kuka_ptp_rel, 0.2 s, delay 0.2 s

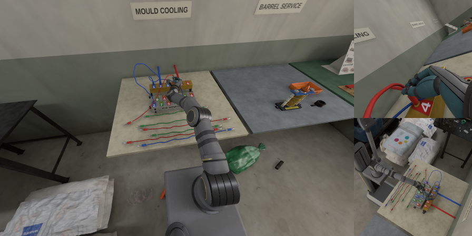R joints 2 74 28 48 41 -44 26, 807 46 151, 95 29 -15, 29 -96 0, 2, tips 22 32 106, 21 47 106, 6 47 106. Torso joints 558. Base. Head -9 52. Camera 12 147 674, 62 -9 -78, -15 -99 0

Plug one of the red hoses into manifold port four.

PTP_REL {A1 4.50, A2 -6.99, A3 1.65, A4 12.44, A5 -2.13, A6 -1.96, A7 1.87}
GRIP(30.4)
SET_thumb({thumb_x -1.4, thumb_y -1.5, thumb_z -1.2})
SET_index({index_x -0.6, index_y -1.9, index_z -1.4})
SET_middle({middle_x -0.1, middle_y 0.0, middle_z -0.4})
